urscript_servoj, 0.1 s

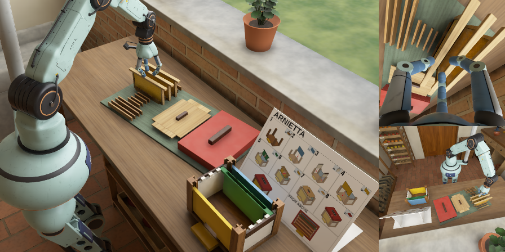R joints -39 44 87 -4 46 16, 438 361 139, 0 0 -100, 90 44 0, 35, tips 0 -25 147, 22 13 147, -22 13 147. Torso joints 315. Base. Camera 81 -1082 1131, 27 70 -66, 93 -36 0
servoj([-0.6822, 0.7718, 1.5129, -0.0764, 0.7986, 0.2837])
rq_move(193)
set_thumb([0.000, -0.025, 0.147])
set_index([0.022, 0.013, 0.147])
set_middle([-0.022, 0.013, 0.147])
set_torso([0.315])
set_base([0.000, 0.000, 0.0000])

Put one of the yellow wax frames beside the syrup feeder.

servoj([-0.6814, 0.7749, 1.5154, -0.0768, 0.7926, 0.2834])
